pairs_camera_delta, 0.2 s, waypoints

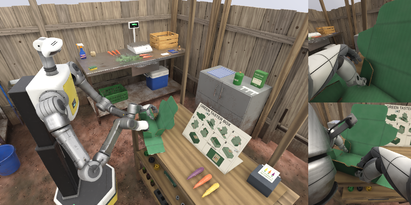R -89 192 1303, -11 43 90, 97 -14 19, 0, tips 17 41 133, 24 54 134, 7 55 135, -11 55 129. L 5 103 1437, 56 68 47, -36 71 -60, 58, tips 12 -13 134, 24 -88 135, 7 -87 135, -12 -88 131. Base. Camera 1822, 0 -82 -57

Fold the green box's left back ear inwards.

R: position x=-1 y=+2 z=+2 rotation rx=-0.3 ry=+0.0 rz=+0.3 thumb thumb_x=-6 thumb_y=+36 thumb_z=-18 index index_x=-3 index_y=-17 index_z=-8 middle middle_x=-1 middle_y=-10 middle_z=-5 ring ring_x=+0 ring_y=-8 ring_z=-4 | L: position x=-11 y=-12 z=+9 rotation rx=-0.8 ry=+6.6 rz=+2.6 grip=-1 thumb thumb_x=+0 thumb_y=-1 thumb_z=+0 index index_x=+0 index_y=+0 index_z=+0 ring ring_x=+0 ring_y=+0 ring_z=+0 | base forward=+0 left=+0 turn_left=+0.0
